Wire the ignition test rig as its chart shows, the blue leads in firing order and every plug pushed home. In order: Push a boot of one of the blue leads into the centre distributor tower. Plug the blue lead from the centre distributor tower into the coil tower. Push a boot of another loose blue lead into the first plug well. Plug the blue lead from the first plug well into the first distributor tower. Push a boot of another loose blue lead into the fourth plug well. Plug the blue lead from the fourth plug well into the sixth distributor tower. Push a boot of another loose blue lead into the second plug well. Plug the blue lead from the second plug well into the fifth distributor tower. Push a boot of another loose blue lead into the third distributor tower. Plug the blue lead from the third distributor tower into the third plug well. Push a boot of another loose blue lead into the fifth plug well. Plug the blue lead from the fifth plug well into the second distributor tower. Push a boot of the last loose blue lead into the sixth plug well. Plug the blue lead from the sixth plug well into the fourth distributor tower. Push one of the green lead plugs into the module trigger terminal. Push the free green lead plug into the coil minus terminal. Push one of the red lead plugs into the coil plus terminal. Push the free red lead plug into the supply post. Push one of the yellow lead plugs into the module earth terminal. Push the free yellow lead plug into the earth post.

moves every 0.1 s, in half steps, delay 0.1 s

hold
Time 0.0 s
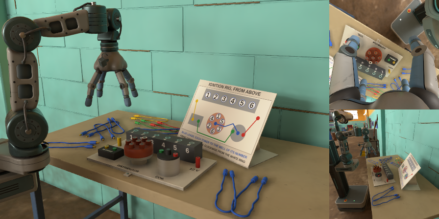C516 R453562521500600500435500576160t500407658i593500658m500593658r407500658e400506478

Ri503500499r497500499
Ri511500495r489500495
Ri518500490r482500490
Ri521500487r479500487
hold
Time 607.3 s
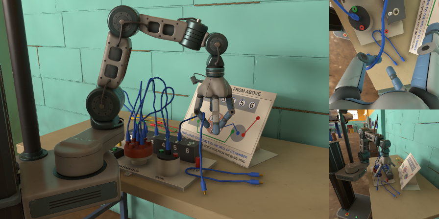C516 R539580504500600500600500491025t500478658i624500638m500522657r376500638e469499507

R507442489500510500500
R508440485500520502500
R510436481500532502500t500501499
R512436477500542500500t500502499
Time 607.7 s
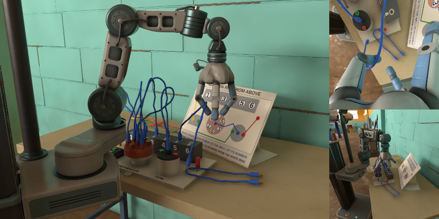C516 R540567502500600499597500477027t500476658i624500638m500522657r376500638e468499506

R510446479502540500500
R508460483502530500500
R505480490500516502500t500503498
R502492496500506502500
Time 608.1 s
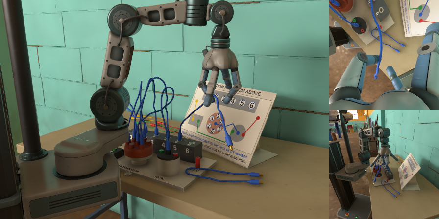C516 R542559499501600500590499456026t500477658i624500638m500522657r376500638e470499504

hold
hold
Rt500502500
hold
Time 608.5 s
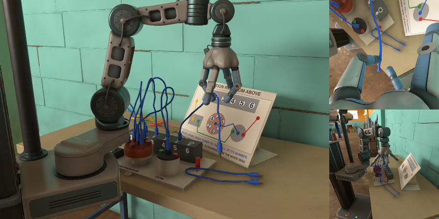C516 R542559499500600500589500455025t500478657i624500638m500522657r376500638e471499504

hold
hold
hold
hold
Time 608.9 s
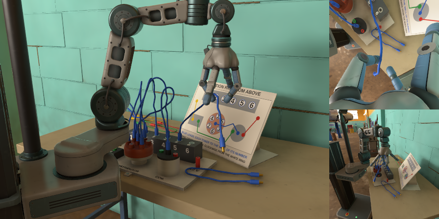C516 R542559499500600500589500455025t500478657i624500638m500522657r376500638e471499504

hold
hold
hold
hold
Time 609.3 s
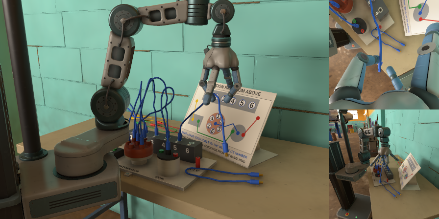C516 R542559499500600500590500455025t500478657i624500638m500522657r376500638e471499504

hold
hold
hold
hold
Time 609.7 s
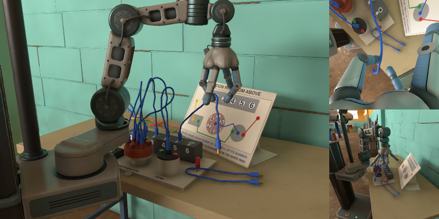C516 R542559499500600500589500455025t500478657i624500638m500522657r376500638e471499504

hold
hold
hold
hold
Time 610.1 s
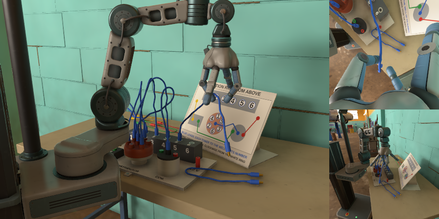C516 R542559499500600500590500455025t500478657i624500638m500522657r376500638e471499504

hold
hold
hold
hold
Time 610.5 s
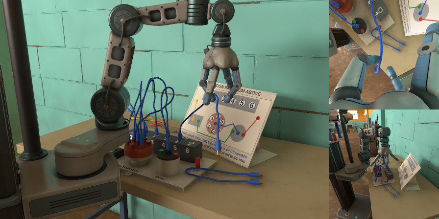C516 R542559499500600500589500455025t500478657i624500638m500522657r376500638e471499504

hold
hold
hold
hold
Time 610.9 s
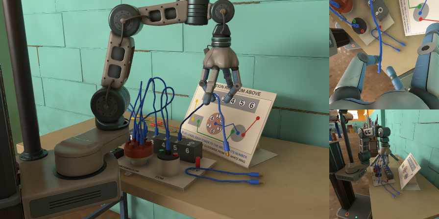C516 R542559499500600500589500455025t500478657i624500638m500522657r376500638e471499504

hold
hold
hold
Rt500501499
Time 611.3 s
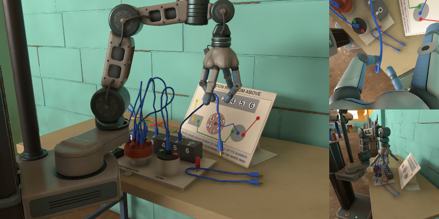C516 R542559499500600500589500455025t500478657i624500638m500522657r376500638e471499504

hold
hold
hold
hold
